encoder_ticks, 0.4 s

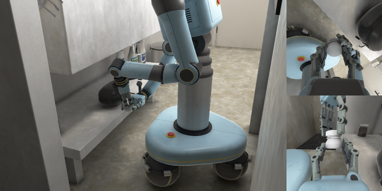R joints 25 -10 23 88 -85 28, 314 104 50, 0 100 9, 100 0 6, 50. L joints -8 -7 116 18 -90 39, 311 121 87, 6 -41 -91, 65 -68 34, 45. Torso joints 151. Camera -270 1203 657, 38 -83 -40, -92 -40 -3
2334,1929,2304,3054,1082,2368,50,1957,1970,3371,2250,1024,2492,45,151

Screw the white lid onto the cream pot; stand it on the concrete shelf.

2334,1929,2303,3058,1080,2369,40,1957,1962,3368,2240,1025,1908,32,151
